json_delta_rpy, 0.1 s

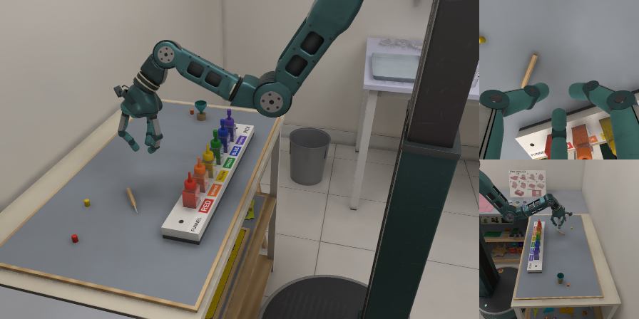R 544 135 139, 3 5 -100, -76 -65 -5, 28, tips 0 -22 153, 19 11 152, -20 12 153. Base. Camera -29 949 706, 30 -79 -54, -93 -36 -1

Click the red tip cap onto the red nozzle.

{"arm": {"position": {"x": 11.4, "y": 24.3, "z": 0.7}, "rotation": {"roll": 0.4, "pitch": -0.5, "yaw": 1.5}}}
